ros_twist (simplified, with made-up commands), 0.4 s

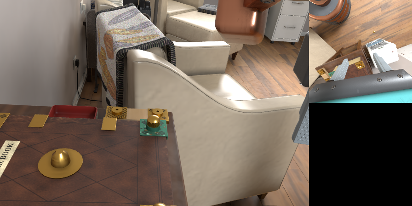R 669 -71 1010, 0 1 -100, 58 82 1, 73. Camera 912 36 1184, -42 -74 -52, -89 45 8

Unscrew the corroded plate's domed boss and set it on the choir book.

twist: {linear: {x: 0.004, y: -0.272, z: -0.114}, angular: {x: -0.01, y: 0.01, z: -2.17}}
gripper: {position: 0.054}
